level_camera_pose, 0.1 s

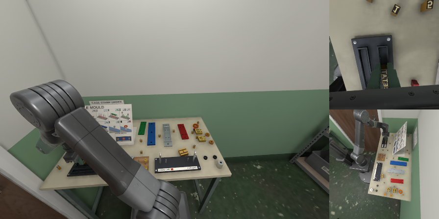R -484 638 398, 0 100 0, -7 0 100, 12. Base. Camera 678, 0 56 83, 100 0 0
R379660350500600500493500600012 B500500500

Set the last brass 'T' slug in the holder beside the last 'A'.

R379661350500600500493500600000
